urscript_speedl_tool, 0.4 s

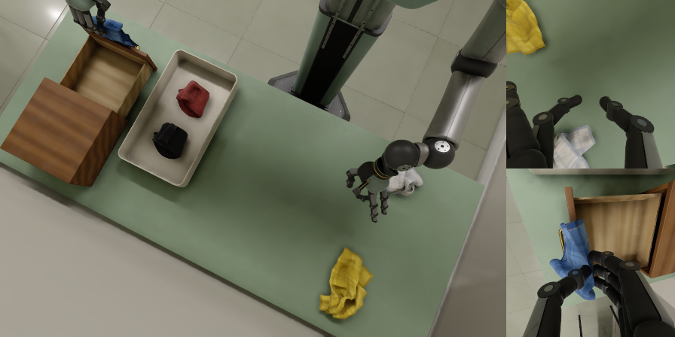R -483 804 562, -11 97 -20, -44 -23 -87, 0, tips 0 -8 143, 23 7 146, 0 10 145, -23 7 146. L 325 895 55, -15 94 -31, -56 17 81, 26, tips 0 23 145, 23 -103 129, 0 -21 147, -23 -102 129. Base. Camera 1783, 0 99 14, 100 0 0

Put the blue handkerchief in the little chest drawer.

speedl(in_tool([-0.002, 0.046, 0.057, 0.00, 0.00, 0.00]), a=5) # right
rq_move(255) # right
set_thumb([0.000, 0.000, 0.000]) # right
set_index([0.000, 0.000, 0.000]) # right
set_middle([0.000, 0.000, 0.000]) # right
set_ring([0.000, 0.000, 0.000]) # right
speedl(in_tool([0.000, 0.000, 0.000, 0.00, 0.00, 0.00]), a=5) # left
rq_move(202) # left
set_thumb([0.000, 0.000, 0.000]) # left
set_index([0.000, 0.000, 0.000]) # left
set_middle([0.000, 0.000, 0.000]) # left
set_ring([0.000, 0.000, 0.000]) # left
set_base([0.000, 0.000, 0.000])
